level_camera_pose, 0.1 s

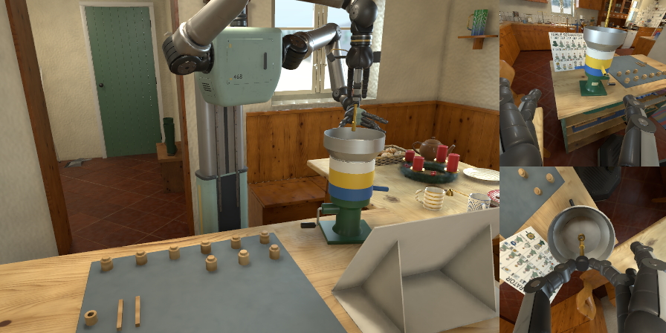R 320 146 1093, -1 100 1, 29 -1 96, 16, tips 0 -19 145, 23 78 145, 0 15 146, -23 77 145. L 440 316 1429, -10 26 -96, -99 -1 10, 126, tips 0 74 145, 23 -103 129, 0 -73 147, -23 -102 129. Base. Camera 607, -1 31 95, 100 2 0
R580536523499600501529499596016t500500500i500500500m500500500r500500500 L610579607490526404401499510126t500500500i500500500m500500500r500500500 B500500500

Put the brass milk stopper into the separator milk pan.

R580544523500600501529499596002t500512496m500481492r500501500 L610579607490527404401499510126i500501501
